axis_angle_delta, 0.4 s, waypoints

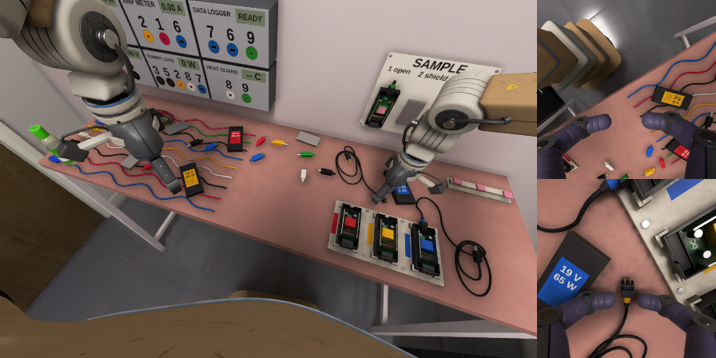R 443 -254 16, 0 -1 -100, -72 70 0, 21, tips 0 -19 130, 0 19 131. L 289 233 206, 0 0 -100, 64 77 0, 32, tips 0 25 130, 0 -24 131. Base. Head 9 54. Camera 89 12 525, 58 9 -81, 16 -99 0

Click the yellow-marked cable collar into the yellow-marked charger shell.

right position: 0.0 0.0 -0.7; rotation: 0.63 0.24 0.73 0.3; gripper: 2.2; thumb: 0.0 -0.1 0.0; index: 0.0 0.0 0.0
left position: 0.0 0.0 0.0; gripper: 3.2; thumb: 0.0 0.1 0.0; index: 0.0 -0.1 0.0
base: 0.0 0.0 0.0
